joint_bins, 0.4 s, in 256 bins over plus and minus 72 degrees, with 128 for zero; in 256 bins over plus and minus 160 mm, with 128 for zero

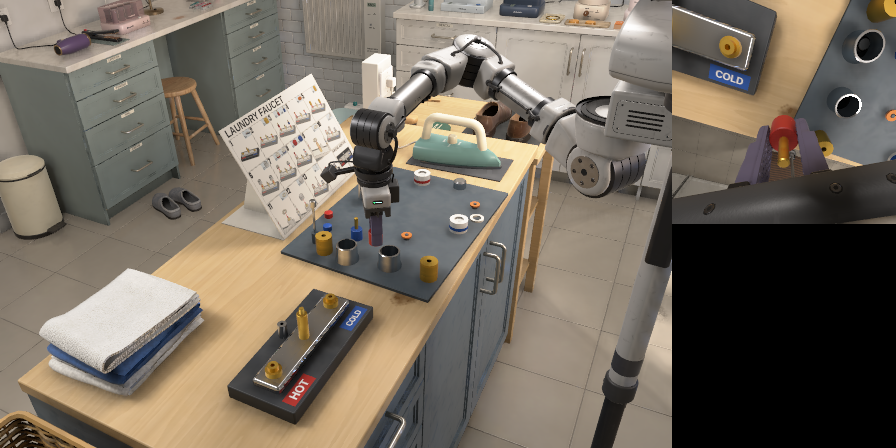R joints 28 108 -86 117 -72 86 54, 595 229 168, -1 -1 -100, 57 -82 1, 26. Torso joints 676. Base. Camera 106 1108 838, 46 -70 -54, -85 -52 -5

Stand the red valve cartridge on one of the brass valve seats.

94 128 120 98 128 129 151 0 128 128 128 128
